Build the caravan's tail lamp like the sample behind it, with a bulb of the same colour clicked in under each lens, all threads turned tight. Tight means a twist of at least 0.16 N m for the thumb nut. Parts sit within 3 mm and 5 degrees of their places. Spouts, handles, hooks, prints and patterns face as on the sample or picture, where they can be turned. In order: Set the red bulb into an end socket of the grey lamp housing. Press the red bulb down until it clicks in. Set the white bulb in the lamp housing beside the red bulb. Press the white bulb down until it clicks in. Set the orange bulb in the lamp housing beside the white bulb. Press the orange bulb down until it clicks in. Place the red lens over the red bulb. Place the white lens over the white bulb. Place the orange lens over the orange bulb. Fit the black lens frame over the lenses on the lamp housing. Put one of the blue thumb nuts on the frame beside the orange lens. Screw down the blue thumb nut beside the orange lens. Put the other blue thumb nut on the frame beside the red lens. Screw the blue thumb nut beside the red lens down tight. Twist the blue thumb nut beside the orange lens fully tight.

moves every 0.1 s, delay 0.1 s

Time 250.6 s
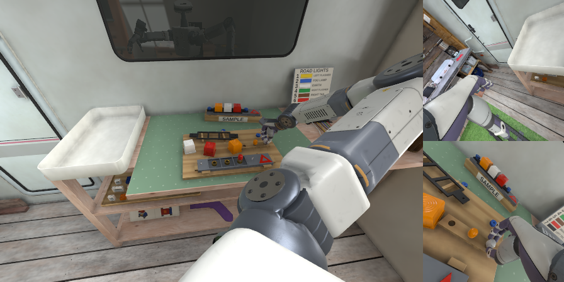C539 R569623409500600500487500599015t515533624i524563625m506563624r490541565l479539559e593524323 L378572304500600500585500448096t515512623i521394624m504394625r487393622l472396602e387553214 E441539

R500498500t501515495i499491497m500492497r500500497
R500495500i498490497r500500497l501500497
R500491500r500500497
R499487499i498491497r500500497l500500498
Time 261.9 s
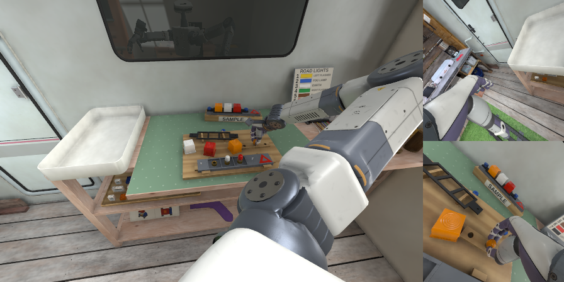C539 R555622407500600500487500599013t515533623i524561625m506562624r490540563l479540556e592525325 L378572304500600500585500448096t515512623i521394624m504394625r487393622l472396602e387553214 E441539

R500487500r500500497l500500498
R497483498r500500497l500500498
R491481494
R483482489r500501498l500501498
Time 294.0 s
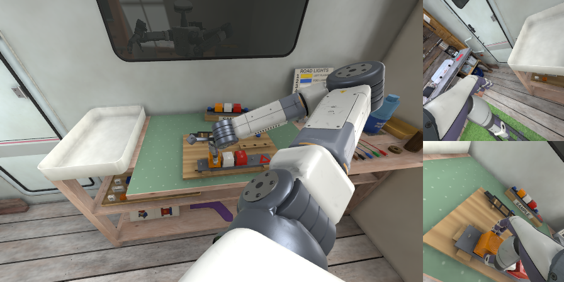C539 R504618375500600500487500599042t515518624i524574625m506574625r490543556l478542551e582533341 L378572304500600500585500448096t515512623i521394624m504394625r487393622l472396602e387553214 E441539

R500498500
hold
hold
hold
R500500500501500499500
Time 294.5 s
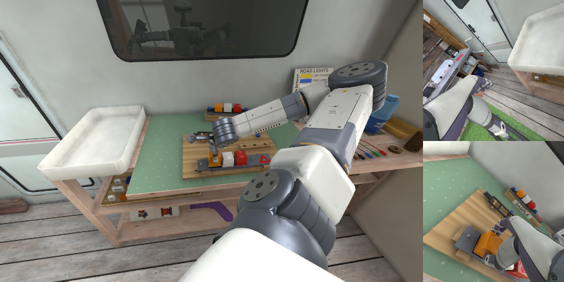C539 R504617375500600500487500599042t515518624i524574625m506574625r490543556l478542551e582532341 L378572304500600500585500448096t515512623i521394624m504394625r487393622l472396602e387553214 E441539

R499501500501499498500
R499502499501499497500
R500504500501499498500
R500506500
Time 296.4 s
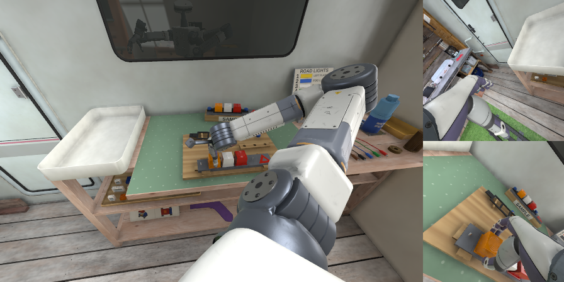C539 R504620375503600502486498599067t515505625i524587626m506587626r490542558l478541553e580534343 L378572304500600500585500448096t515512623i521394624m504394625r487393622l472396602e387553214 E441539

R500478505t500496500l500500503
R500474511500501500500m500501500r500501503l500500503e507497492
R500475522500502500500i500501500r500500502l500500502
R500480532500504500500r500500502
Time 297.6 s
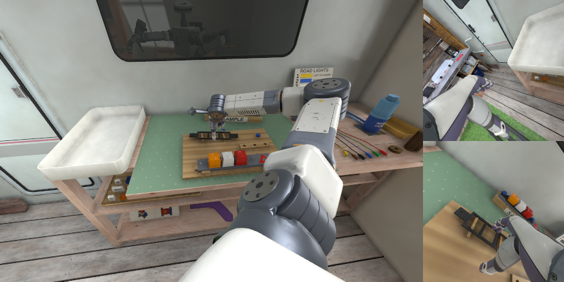C539 R504616416501600500499500600082t515498624i524595625m506595626r490540566l479539559e574544350 L378571304500600500585500448096t515512623i521394624m504394625r487393622l472396602e387553214 E441539

R501511523
R500507515
R500503508
R500502504500501500500
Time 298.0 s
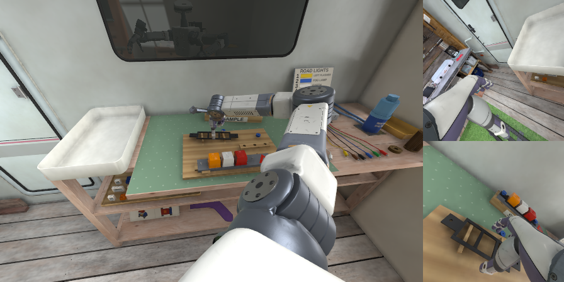C539 R504620424500600500502500600082t515498624i524595625m506595626r490540566l479539559e570549353 L378571304500600500585500448096t515512623i521394624m504394625r487393622l472396602e387553214 E441539

hold
hold
hold
R500501500
R500504500
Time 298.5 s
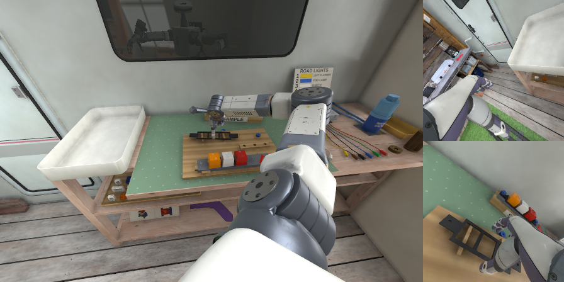C539 R504621425500600500503500600082t515498624i524595625m506595626r490540566l479539559e570550353 L378571304500600500585500448096t515512623i521394624m504394625r487393622l472396602e387553214 E441539

R500509500
R500512500
R500511500
R500508500
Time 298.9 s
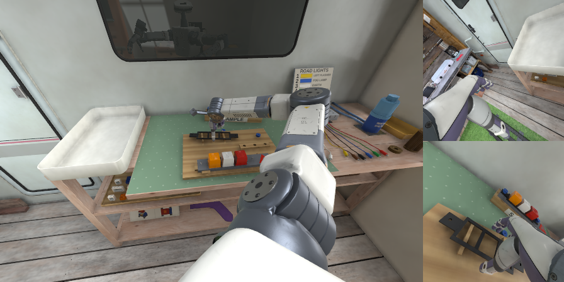C539 R504623425500600500503500600082t515498624i524595625m506595626r490540566l479539559e569551354 L378571304500600500585500448096t515512623i521394624m504394625r487393622l472396602e387553214 E441539

R500504500
R500502500
hold
hold
hold
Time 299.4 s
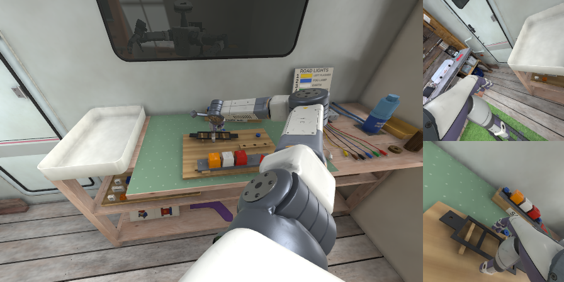C539 R504626425500600500503500600082t515498624i524595625m506595626r490540566l479539559e569552354 L378571304500600500585500448096t515512623i521394624m504394625r487393622l472396602e387553214 E441539

Rt500512500i500488500m500488500
hold
Rt500511500i500488500m500488500
Rt500503500i500495500
Ri500499500m500499499
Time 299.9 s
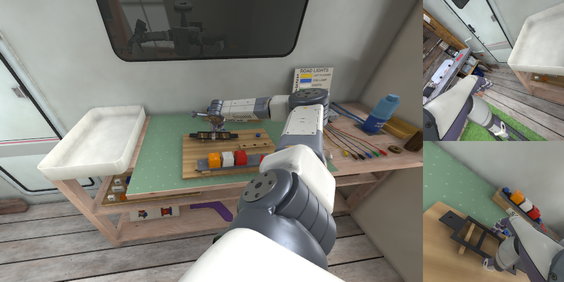C539 R504626425500600500503500600062t515508625i524584625m506585626r490540566l479539559e569552354 L378571304500600500585500448096t515512623i521394624m504394625r487393622l472396602e387553214 E441539

Rt500509500i499498500m500498499r500501498l500501498
Rt501515499i499495500m500495499r500500497l501500497
Rt501515499i499494500m500494499r500500497l501501497
R500499500t501515499i500492500m500492499r500500497l501501498
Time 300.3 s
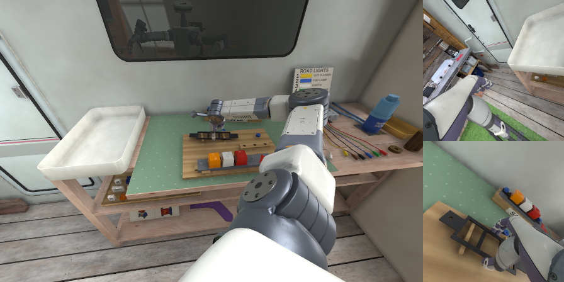C539 R504626425500600500503500600060t515509625i524584626m506584625r490540563l479539557e569552354 L378571304500600500585500448096t515512623i521394624m504394625r487393622l472396602e387553214 E441539

R500497499i500491499m500491499r500500497l501500498
R501494496r500500497l500500498
R502491492r500500497l500500498
R504489487500499500500
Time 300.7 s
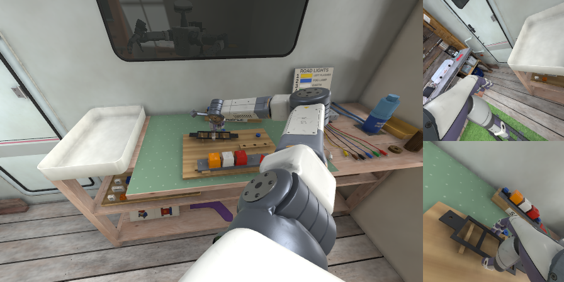C539 R504624424500600500503500600060t515509625i524583625m507583625r490540560l479540554e569551354 L378571304500600500585500448096t515512623i521394624m504394625r487393622l472396602e387553214 E441539

R505488482500498500500m499493499r500501498l500501498
R507487477500497500500
R509486471500497500500
R511485465500497500500r499501498l500501499
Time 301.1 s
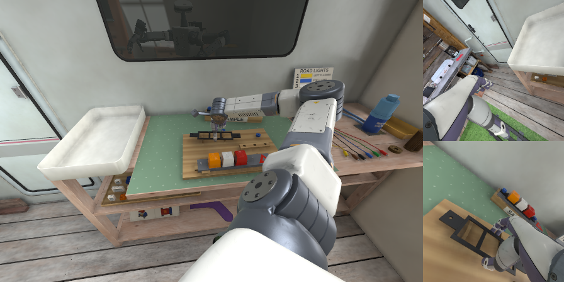C539 R506620418500600500501500600060t515509625i524583625m506583625r490541558l479541552e573545351 L378571304500600500585500448096t515512623i521394624m504394625r487393622l472396602e387553214 E441539

R513484460500497500500
R514483455500496500500
R515483450499495500500t500515499r500502499l500500499e522470470
R515485447499495500500
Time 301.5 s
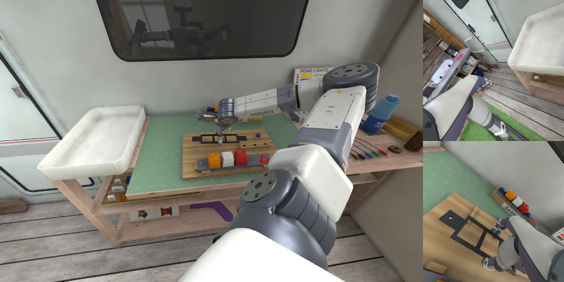C539 R511614403500600501496499600060t515509625i524583625m506583625r490542556l478542551e580534343 L378571304500600500585500448096t515512623i521394624m504394625r487393622l472396602e387553214 E441539

R516489447499495500500
R514495453499496500500
R511503463499496500500
R507509476
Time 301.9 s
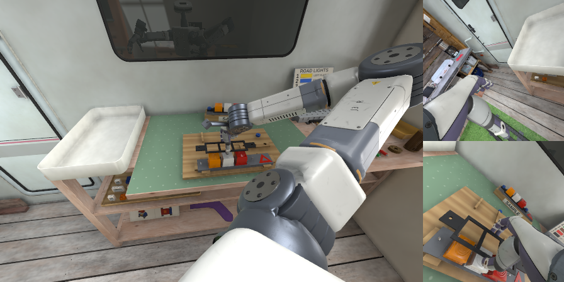C539 R517610382500600501490499599060t515509625i524583625m506584625r490543556l478542551e588523331 L378571304500600500585500448096t515512623i521394624m504394625r487393622l472396602e387553214 E441539

R504512487
R502509495
R500506499
hold
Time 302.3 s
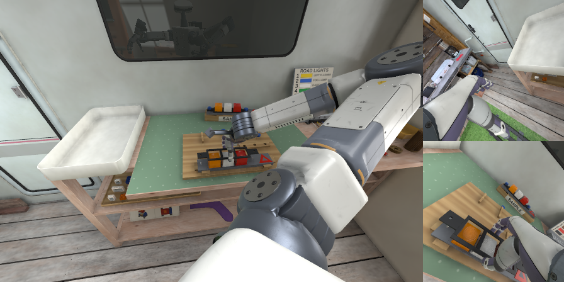C539 R518613377500600500488500599060t515509625i524583625m506584625r490543556l478542551e589522328 L378571304500600500585500448096t515512623i521394624m504394625r487393622l472396602e387553214 E441539

R500501500
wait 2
R500500501500500499500
R499501501500500498500
R499504501
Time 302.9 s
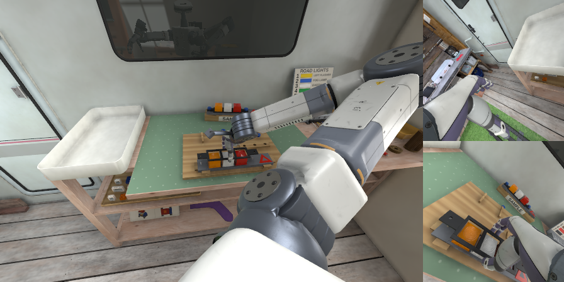C539 R518614377500600500488500599060t515509625i524583625m506584625r490543556l478542551e589523328 L378571304500600500585500448096t515512623i521394624m504394625r487393622l472396602e387553214 E441539

R499506501
R500509500
R500511500
R500513500
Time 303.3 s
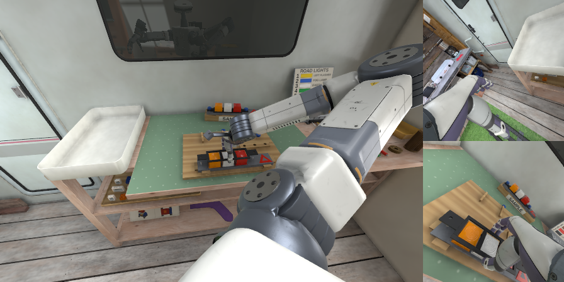C539 R518616377502600500488500599060t515509625i524583625m506584625r490543556l478542551e588524330 L378571304500600500585500448096t515512623i521394624m504394625r487393622l472396602e387553214 E441539

R500513500
R500512500
R500511500
R500508500
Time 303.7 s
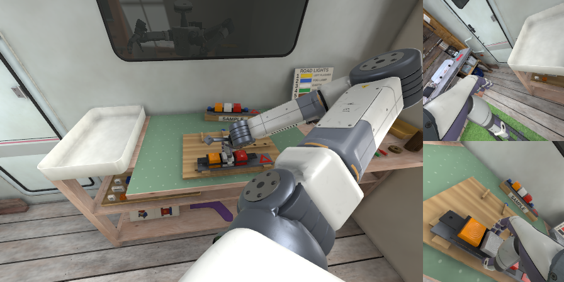C539 R518621377502600500488500599060t515509625i524583625m506584625r490543556l478542551e587526333 L378571304500600500585500448096t515512623i521394624m504394625r487393622l472396602e387553214 E441539

hold
R500501500
hold
hold
R500501500
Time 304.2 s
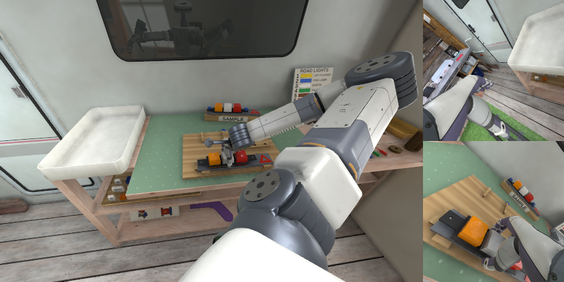C539 R518623377502600500488500599060t515509625i524583625m506584625r490543556l478542551e587527334 L378571304500600500585500448096t515512623i521394624m504394625r487393622l472396602e387553214 E441539

R500503500
R500505500
R500506500
R500505500
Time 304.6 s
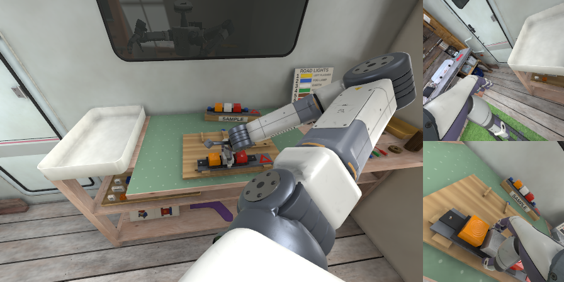C539 R518625377502600500488500599060t515509625i524583625m506584625r490543556l478542551e586528334 L378571304500600500585500448096t515512623i521394624m504394625r487393622l472396602e387553214 E441539

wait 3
Rt500507500i499496500m500496500
R500500500t501500500i500499500m500499500
Rt500498500i500502500m500502500
R500499500t500496500i500504500m500504500
R500498500t500491500i500512500m500512500r500499502l500499501
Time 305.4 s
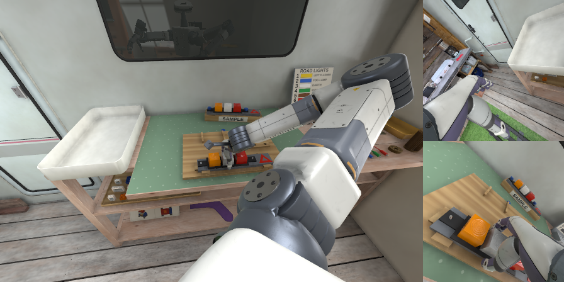C539 R518625377502600500488500599064t515506625i524585625m506585626r490543556l478542551e586529335 L378571304500600500585500448096t515512623i521394624m504394625r487393622l472396602e387553214 E441539

R500495500m500510500r500496504l501498505
R500491500t500495500i500506500r500499506l501499504
R500486500t500499500m500501500r500499504l501498504
R500481500r500501504l500499504
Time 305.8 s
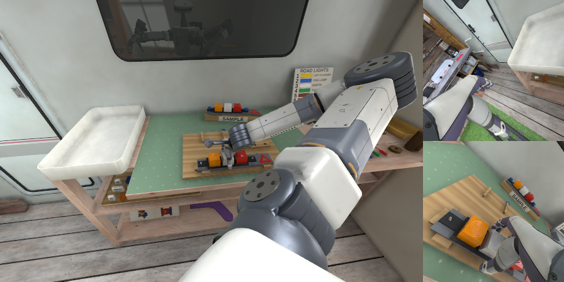C539 R518624377502600500488500599082t515498625i524595625m506595626r490540560l478540554e587528334 L378571304500600500585500448096t515512623i521394624m504394625r487393622l472396602e387553214 E441539

R500477500t500501500r500501503l500499504
R500475500r500500502
R500476500r500500502
R500483500
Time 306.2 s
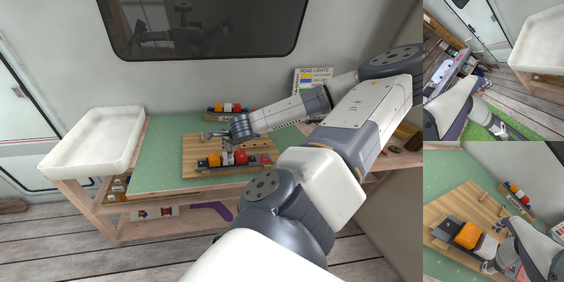C539 R518614377502600500488500599081t515499625i524595625m506595626r490541564l478539559e588523330 L378571304500600500585500448096t515512623i521394624m504394625r487393622l472396602e387553214 E441539

R500491500r500499501
R500497500r500499501
hold
hold
Ri499500500m500499500
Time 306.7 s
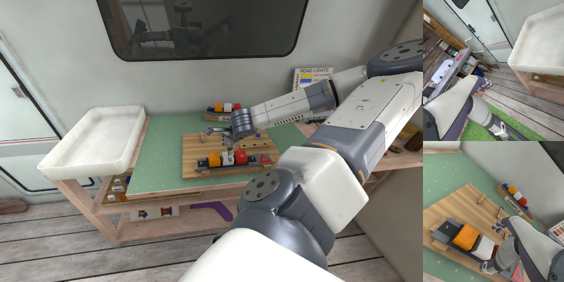C539 R518611377502600500488500599081t515499625i524595625m506595626r490540566l478539559e589521328 L378571304500600500585500448096t515512623i521394624m504394625r487393622l472396602e387553214 E441539

Rt500497500i497503500m499487498
Rt500493500i495507500m499466484
Rt500491499i493509499m500454462
Rt500493498i494506498m501467457
Rt500496499m501485471
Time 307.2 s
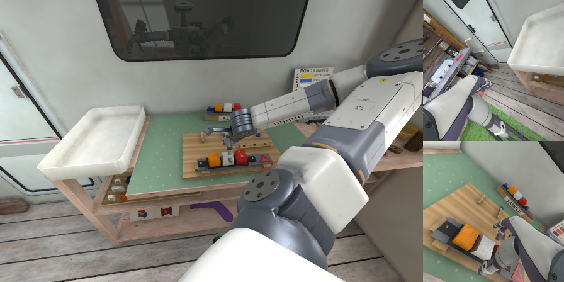C539 R518611377502600500488500599074t515492624i519603625m505559607r490540566l478539559e589521328 L378571304500600500585500448096t515512623i521394624m504394625r487393622l472396602e387553214 E441539

hold
Rm500499493
hold
Rm500500497
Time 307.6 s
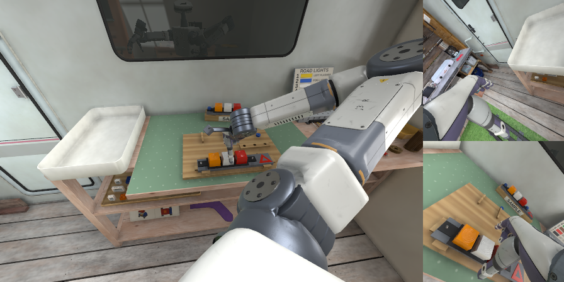C539 R518611377502600500488500599070t515488623i515602625m506544578r490540566l478539559e589521328 L378571304500600500585500448096t515512623i521394624m504394625r487393622l472396602e387553214 E441539

hold
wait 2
R500499501t500510502i500494501
R500497502500501500500t500516501i500488500
R500496505500504500500t500514501i500490500
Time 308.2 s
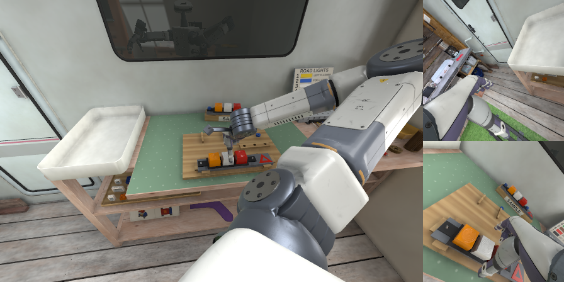C539 R518611377502600500488500599067t515490624i515600625m506544574r490540566l478539559e589521328 L378571304500600500585500448096t515512623i521394624m504394625r487393622l472396602e387553214 E441539

R500496508500506500500t500510500i500494499
R500498512500508500500t500511500i500491500
R500499515500510500500t500511500i500489500
R500500519500512500500t500510500i500490500
